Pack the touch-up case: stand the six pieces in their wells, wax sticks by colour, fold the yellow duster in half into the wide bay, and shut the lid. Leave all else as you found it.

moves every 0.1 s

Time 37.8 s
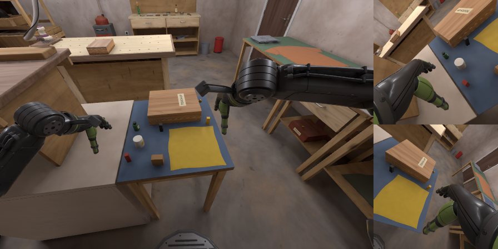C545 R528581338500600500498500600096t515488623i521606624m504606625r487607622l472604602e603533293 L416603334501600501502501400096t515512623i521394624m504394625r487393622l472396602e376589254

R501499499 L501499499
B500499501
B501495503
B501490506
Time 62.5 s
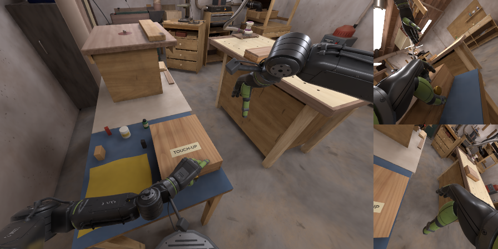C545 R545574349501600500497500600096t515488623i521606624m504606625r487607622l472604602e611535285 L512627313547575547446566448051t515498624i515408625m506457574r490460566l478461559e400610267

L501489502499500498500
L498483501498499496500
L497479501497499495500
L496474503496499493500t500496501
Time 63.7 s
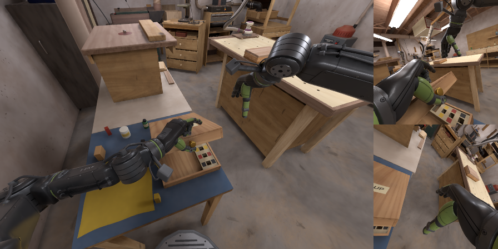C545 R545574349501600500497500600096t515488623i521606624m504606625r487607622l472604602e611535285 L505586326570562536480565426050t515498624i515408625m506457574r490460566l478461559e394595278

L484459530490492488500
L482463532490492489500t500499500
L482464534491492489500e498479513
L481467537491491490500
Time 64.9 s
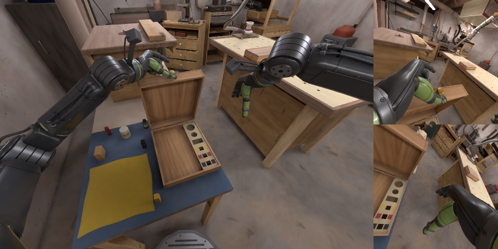C545 R545574349501600500497500600096t515488623i521606624m504606625r487607622l472604602e611535285 L481552376577549541534523409051t515498625i515408625m506457574r490460566l478461559e399574295

L484497534492492497500
L485498532492492498500
L487499529493493498500
L488501525494494499500
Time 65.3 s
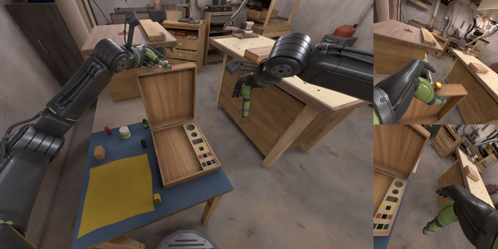C545 R545574349501600500497500600096t515488623i521606624m504606625r487607622l472604602e611535285 L475551391574551543545510411051t515498624i515408625m506457574r490460566l478461559e405569299

L489502522494494499500
L491502519495495499500e510490507
L492502516496496499500
L493502513496496499500
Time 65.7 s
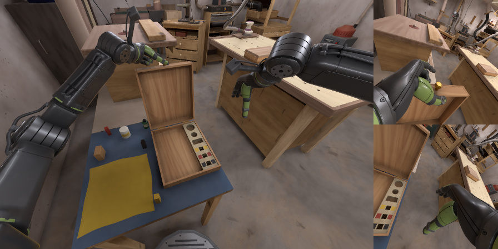C545 R545574349501600500497500600096t515488623i521606624m504606625r487607622l472604602e611535284 L471553399572553544550503414051t515498624i515408625m506457574r490460566l478461559e409565302

L494501510497497500500
L496500505
L499499501
L500499499
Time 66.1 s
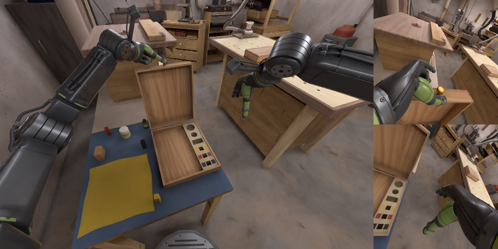C545 R545574349501600500497500600096t515488623i521606624m504606625r487607622l472604602e611535284 L469554403571555544553500415051t515498624i515408625m506457574r490460566l478461559e411564303

hold
L500497497t500493500i500506500
L502490491t500487500i500512500
L504482482499500500500t500487500i500512500
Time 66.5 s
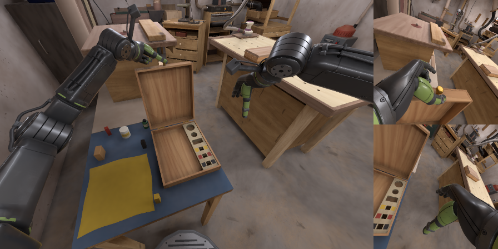C545 R545574349501600500497500600096t515488623i521606624m504606625r487607622l472604602e611535284 L470552402571555544553500415042t515492624i515413625m506457574r490460566l478461559e411564303

L505481470498501503500t500488500i500512500
L506487460497503508500t500498500i500503500
L505499454494506515500t501486498i501515498m500500498r500500498l501500499e486489494
L504511452492508520500t500498500i500505500m500500501r500499500l501500500e486487494
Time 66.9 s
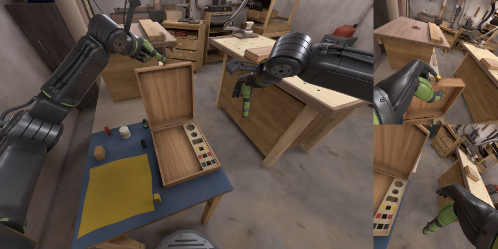C545 R545574349501600500497500600096t515488623i521606624m504606625r487607622l472604602e611535284 L472548387566565539550502413026t515482624i516425625m506457574r490460566l479461559e406560302

L500522454491508522500t500498500m500500501r500500501
L496530457491508521500t500495499i500506499m500500501r500500501
L490535463492508520500t501481496i502519495m500500497r500500497l500500498
L485539468492508519500t499501500i499498500m500499500r499500500l500500501
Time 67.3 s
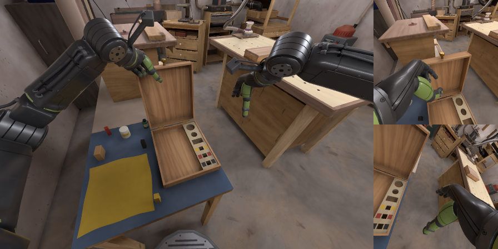C545 R545573349501600500497500600096t515488623i521606624m504606625r487607622l472604602e611535285 L470560368546586524539505408010t516472623i516437624m506457574r490460565l479461559e400559299

L481542474492507517500t499507502m500500501r500500501l500500501
L478543478493507515500
L476544482494506514500e484509486
L476544485495505514500e485508486
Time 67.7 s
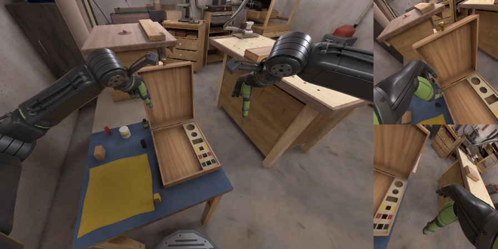C545 R545573349501600500497500600096t515488623i521606624m504606625r487607622l472604602e611535285 L460580359526596511529504404021t515478625i515428625m506457575r490460566l479461560e393563293

L476544486494506514500
R500499499 L477545487494506514500
L479544489495505513500
L482542491496504512500
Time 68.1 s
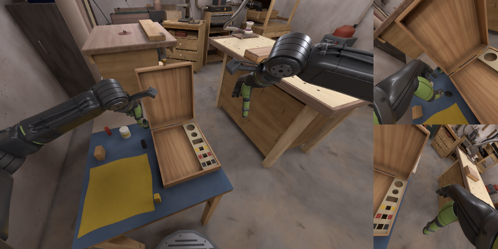C545 R545574349501600500497500600096t515488623i521606624m504606625r487607622l472604602e611535285 L450600353506600502520501402022t515479625i515428625m506457575r490460566l479461560e388568287

L486540493497503507500
L489538494
L492532495e495510491
L496525496e497507494
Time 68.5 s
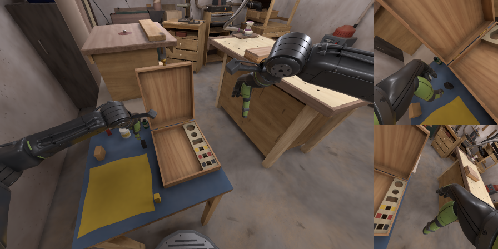C545 R545573349501600500497500600096t515488623i521606624m504606625r487607622l472604602e611535285 L445616351500600499518499402022t515479625i515428625m506457575r490460566l479461560e385573283

L499514498
hold
hold
hold
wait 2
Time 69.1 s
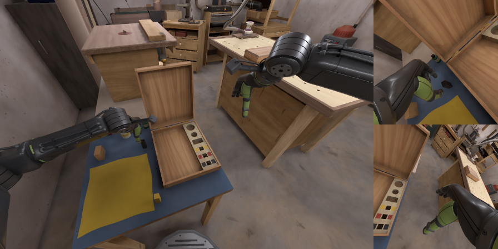C545 R545573349501600500497500600096t515488623i521606624m504606625r487607622l472604602e611535285 L444620351500600499518499402022t515479625i515428625m506457575r490460566l479461560e385574282

hold
L500498499
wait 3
L501506500
L503513501501499500500
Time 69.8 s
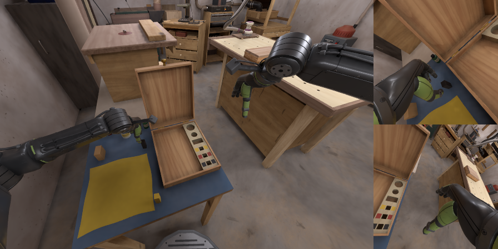C545 R545573349501600500497500600096t515488623i521606624m504606625r487607622l472604602e611535285 L445622351500600499518499402022t515479625i515428625m506457575r490460566l479461560e385575282

L503517500
L502516500500499500500
L500515500
L500514499
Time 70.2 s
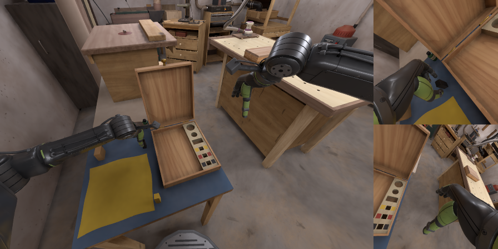C545 R545573349501600500497500600096t515488623i521606624m504606625r487607622l472604602e611535285 L445628351500600500519499402022t515479625i515428625m506457575r490460566l479461560e387578282

L500508498
hold
L500499499
hold
Lt500493500i500504500
hold
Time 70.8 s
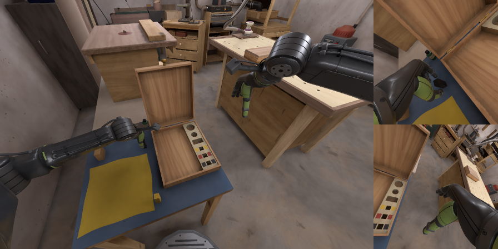C545 R545573349501600500497500600096t515488623i521606624m504606625r487607622l472604602e611535285 L445631351500600500519500402020t515478625i515428625m506457575r490460566l479461560e387579282

Lt500493500i500504500
Lt500494500i500504500
Lt500495500i500504500
Lt500495500i500504500
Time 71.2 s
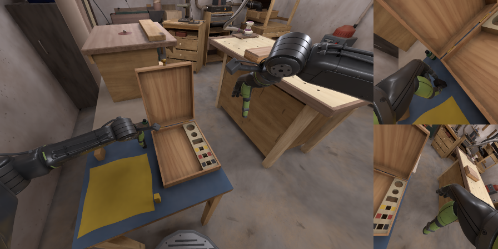C545 R545573349501600500497500600096t515488623i521606624m504606625r487607622l472604602e611535285 L445631351500600500519500402009t515469625i515433625m506457574r490460566l479461560e387579282

Lt500495500i500505500
Lt500495500i500505500
Lt500499500i500501500
Lt501495498i501504499m500500499r500500499l500500499
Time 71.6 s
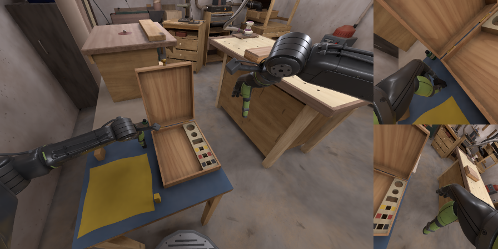C545 R545573349501600500497500600096t515488623i521606624m504606625r487607622l472604602e611535285 L445631351500600500519500402005t515466625i515436626m506457574r490460566l479461560e387579282

Lt501490496i501508497m500500497r500500497l500500498
Lt501488496i501511497l501500497
L500497499m500500497r500500497
L501487498i502511497m500500497r500500497l501499497
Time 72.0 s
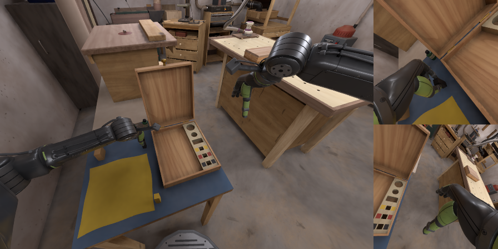C545 R545573349501600500497500600096t515488623i521606624m504606625r487607622l472604602e611535285 L445631351500600500519500402003t515465624i515437625m506457572r490460563l479461557e387579282

L504476498m500500497r500500497
L511470495501502500500m500500497r500500497l500500498
L521468491502507500500m500500497r500500497l500500498e505488510
L532474487504517501500e504490508
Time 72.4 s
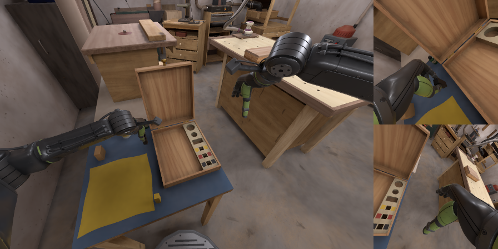C545 R545573349501600500497500600096t515488623i521606624m504606625r487607622l472604602e611535285 L450619349500600501515501401003t515465624i516437625m506456568r490460560l479460554e388575284

L540482483506526502500m500500497r500499497l500499498e504495506
L544489481507528502500e506500506
L547493479506528501500m500500497l500499498e509503508
L548495479506527501500m500499498r499499499e513503511
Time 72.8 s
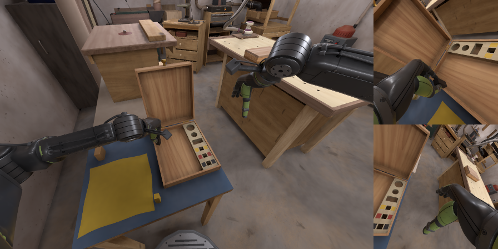C545 R545574349501600500497500600096t515488623i521606624m504606625r487607622l472604602e611535285 L469614342500599511475510404003t515465624i516437625m506456565r491459557l479459552e390575287

L549496479506526501500
L549495480506526501500
L548495480506527501500m500499499r500498499l500499500
L547496479506527501500
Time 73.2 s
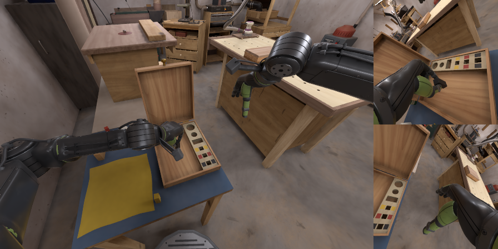C545 R545573349501600500497500600096t515488623i521606624m504606625r487607622l472604602e611535285 L490612334503598519440517422004t515465624i516437625m506455563r490458556l478459551e398576293

L547496479506527501500e522498515
L546497480507528501500e522495515
L544499481507528501500e522495514
L538505483505523500500e522500511
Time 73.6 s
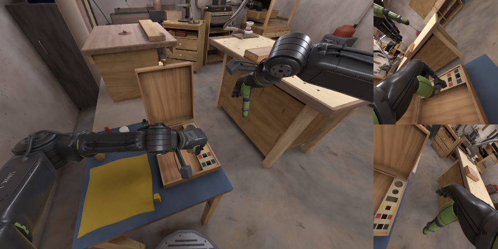C545 R545574349501600500497500600096t515488623i521606624m504606625r487607622l472604602e611535285 L510612326510596526413522455004t515465624i516437625m506455562r490457556l478458551e408575300

L531509487504516500500
L519516491502508500500
L508519494
L501512497
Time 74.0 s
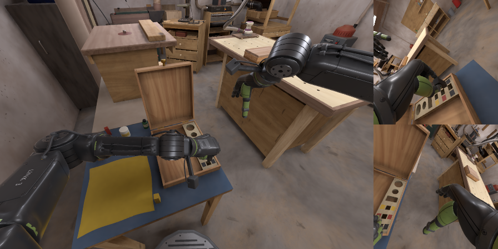C545 R545574349501600500497500600096t515488623i521606624m504606625r487607622l472604602e610535285 L520618322514595528408522469004t515465624i516437625m506455562r490457556l478458551e414579301

L499503499500500499500
hold
L499499499
hold
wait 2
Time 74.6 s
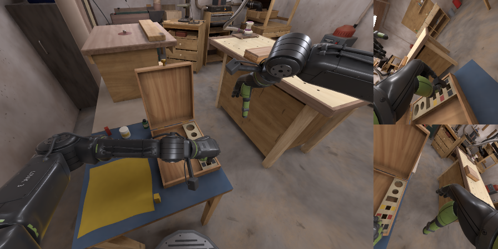C545 R545574349501600500497500600096t515488623i521606624m504606625r487607622l472604602e611535285 L520619322514595528408523469004t515465624i516437625m506455562r490457556l478458551e414580301

L498499499
hold
hold
hold
L498505499502501498500
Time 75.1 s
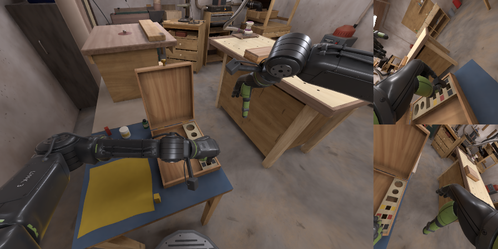C545 R545574349501600500497500600096t515488623i521606624m504606625r487607622l472604602e611535285 L520619322515595528408523469004t515465624i516437625m506455562r490457556l478458551e414580301

L498511500503502497500
L498511500502502498500
L498506500501501499500
L499503499
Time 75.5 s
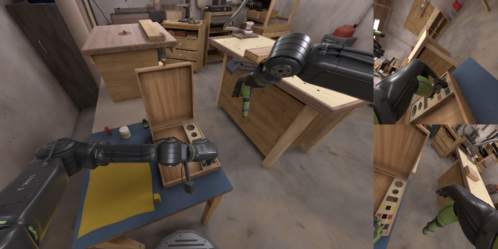C545 R545574349501600500497500600096t515488623i521606624m504606625r487607622l472604602e611535285 L520623323518594530408527472004t515465624i516437625m506455562r490457556l478458551e412583299

L499501498
L498500496
L497500494499500500500
L498500497496500502500
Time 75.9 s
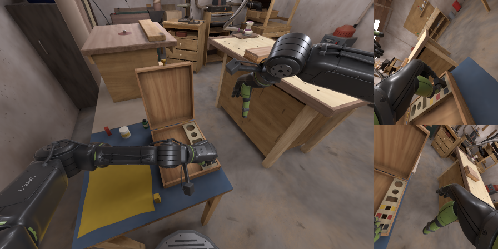C545 R545574349501600500497500600096t515488623i521606624m504606625r487607622l472604602e611535285 L519624322518594530408527472004t515465624i516437625m506455562r490457556l478458551e411584298

L500501502493500504500
L502503505489500505500
L502504506487500506500
L502504507488500506500
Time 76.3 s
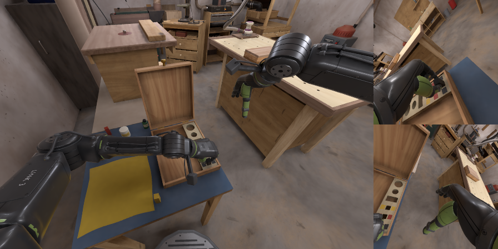C545 R545574349501600500497500600096t515488623i521606624m504606625r487607622l472604602e610535285 L520626323511598516406516469004t515465624i516437625m506455562r490457556l478458551e415578302

L502504506489500506500
L502505505491500504500
L501505504495500502500e509494505
L500503502498500501500e505496503
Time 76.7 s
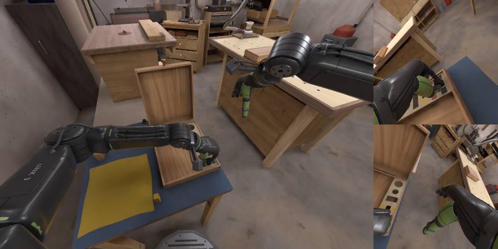C545 R545574349501600500497500600096t515488623i521606624m504606625r487607622l472604602e610535285 L521628325505600503406506468004t515465624i516437625m506455562r490457556l478458551e420574305

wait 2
Lt502489497
hold
Ri499500500m500493500r500499500
Ri497500500m500467494r500480501l501492504
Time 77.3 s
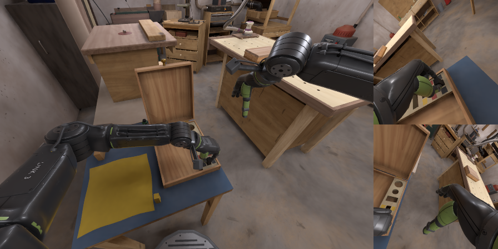C545 R545573349501600500497500600096t515488623i521606624m504602625r487606622l472604602e611535285 L521628326505600502406505468004t515465624i516437625m506455562r490457556l478458551e421574305

Ri495500500m501445473r501448487l503463506
Ri495500500m502449457r502437457l507439486
Rm502472461r502458447l506446460
Rm501491478r502486461l505473456
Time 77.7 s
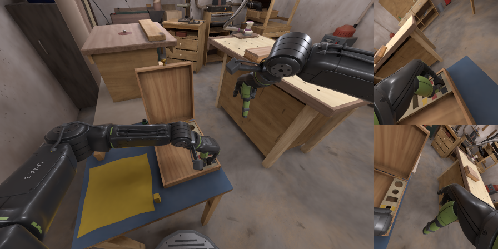C545 R545573349501600500497500600072t515488623i515605624m506544582r489540576l479539579e611535285 L521628326505600502406505468004t515465624i516437625m506455562r490457556l478458551e421574305

Rm500497491r501499487l501496474
Rm500500494r500500498l500500491
Rr500500498
Rr500500498l500500498
Rr500500498l500500498
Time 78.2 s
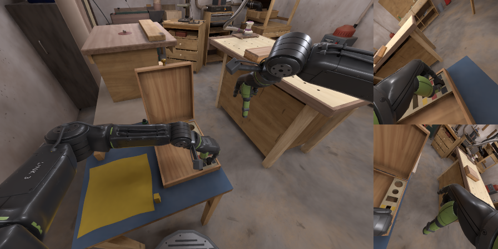C545 R545573349501600500497500600072t515488623i515605624m506544574r490540568l479538562e611535285 L521628325505600502406505468004t515465624i516437625m506455562r490457556l478458551e421574305

Rr500500498
Rl500500498
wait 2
Rl500501499
Rt500506502i500488502 Lt502492498i501508498
Rt500512502i500483502 L499500499t500498499i500502499
Rt500511501i500485501 Lt500501500i500499500
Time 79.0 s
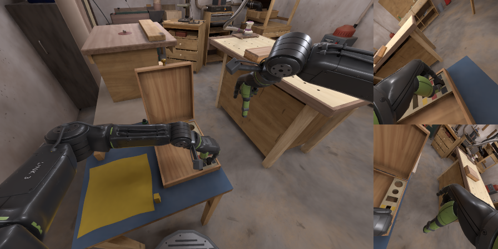C545 R545573349501600500497500600061t515493625i515595626m506544574r490540566l478539559e611535285 L521628326505600502406505468005t515466624i516437625m506455562r490457556l478458551e421574305

Rt500511500i500489500 Lt500503500i500497500
Rt500509499i500489500 L499499499t500506500i500495500m500500501
Rt500510500i500489500 L499496499t500513500i500490500m500501505r500500503l500500503
Rt500511500i500489500 L499492499t500510500i500494500m500501506r500501504l501502505
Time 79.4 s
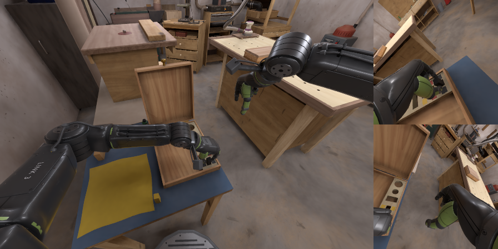C545 R545573349501600500497500600040t515507624i515580626m506544574r490540566l478539559e611535285 L521628325505600502406505468014t515472625i516431625m506455564r490457557l478458552e421574305

Rt500511500i500495500 L498485499t500506500i500498500m500500506r500502507l501503504
R497498497t500510500i500495500 L494479501t500501500m500500506r500501504l501502504
R490497492t500499500e496493502 L481475507500498501500m500501505r500500503l500500503
R482497485500498500500t500508499i501486498m500500499r500500498l501500499 L467476512499496501500m500501504r500500502l500500503
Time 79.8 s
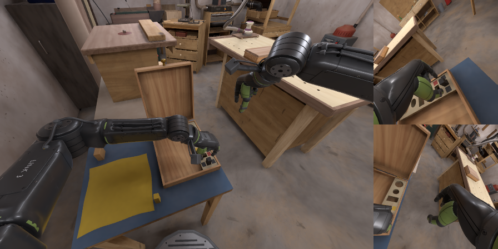C545 R543573348501600500497500600026t515517625i515573626m506544574r490540566l478539559e610533285 L517621327504600503406505467021t515478625i516429625m506456572r490458563l479461557e417569305

R474503479500487500500t500504500i500499500m500499500r500501500l501500500 L456481516499495501500r500500502
R468511475500476500500m500500501 L451488518499495501500
R465518471499472500500m500500501r500500501 L451491519499495501500r500501501
R464521469499473500500 L452492519499495501500r500501501
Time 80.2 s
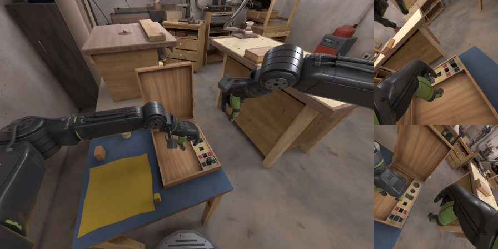C545 R531578338501600500469500595021t515521625i515571626m506544574r490541566l479539559e610535286 L498615335503600502409503460020t515478625i516429625m506457574r490459565l478461559e403565299

R463522469500474500500 L451492520500494501500e472490483
R463521469500475501500 L450492520500494501500r500501501
R463522468499476501500e487508514 L451492519499495501500
R463522468499476500500e485505516 L455492517499495501500
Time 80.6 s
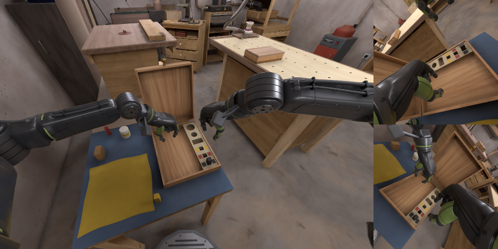C545 R515587325501600500436501577021t515521625i515572626m506544574r490540566l479539559e606539291 L477611343502600501412502452020t515478625i516429625m506456574r490460566l478461559e391561291

R463522469499476500500 L464494514499496501500
R464522469500476501500 L476497509500497501500
R464522469500477501500 L489498504
R464522469499477501500
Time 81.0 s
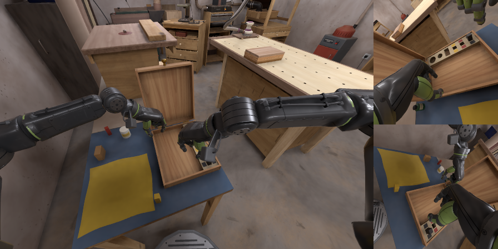C545 R500598312502600500413501549021t515521625i515572626m506544574r490540566l479539559e596543300 L466610348501600501415501448020t515478625i516429625m506456574r490460566l478461559e387561287

R464522469499476500500
R465523469500475500500
R465523470500473501500e465512517
R466524471499473501500
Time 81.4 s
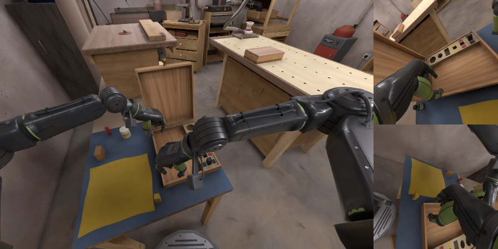C545 R484608299502600500401502513021t515521625i515572626m506544574r490540566l479539559e581550308 L466610348501600501415501448020t515478625i516429625m506456574r490460566l479461559e387561287

R470523475500478501500
R476523478500485501500
R485521484500492500500
R492518490
